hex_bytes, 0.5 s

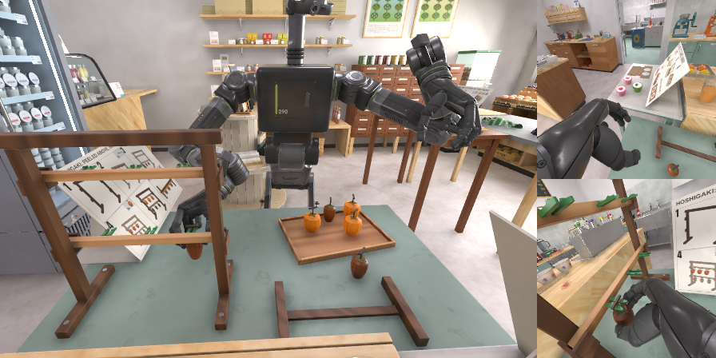R -172 365 448, 14 55 -82, -98 -1 -18, 32, tips 14 22 124, 24 68 125, 6 70 125, -10 43 56, -22 42 51. L 365 150 516, -38 86 -33, -65 0 76, 51, tips 15 -14 125, 24 -80 125, 6 -80 126, -10 -40 66, -21 -39 59. Base. Camera 491, 0 43 90, 100 1 0

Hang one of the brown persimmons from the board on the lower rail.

7DD80282B7FA8137F6D188087A181980783081180282B80D8008008008008008007FC8027FC80080080076B800800800800800800800800800800800800800800800800800800
